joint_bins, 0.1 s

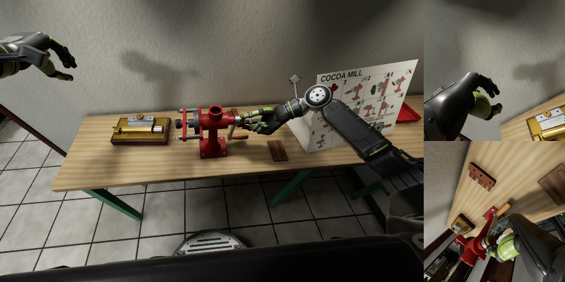R joints 38 51 -38 94 108 -71 107, 479 -151 163, -1 100 1, 14 1 -99, 20, tips 15 28 124, 24 63 126, 6 62 125, -10 43 56, -22 42 51. L joints 46 60 -15 120 46 -77 34, 532 332 342, 46 0 -89, -89 -1 -46, 20, tips 15 -29 124, 24 -64 125, 6 -64 125, -10 -40 66, -21 -39 60. Torso joints 425. Base. Head -5 54. Camera 95 -5 585, 58 -5 -81, -9 -100 0

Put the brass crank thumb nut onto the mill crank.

128 128 128 128 128 128 128 18 127 123 129 129 132 129 128 130 129 128 128 128 128 128 128 128 128 128 128 128 128 128 53 128 128 128 128 128 128 128 128 128 128 128 128 128 128 128 128 128 128 128 128 128
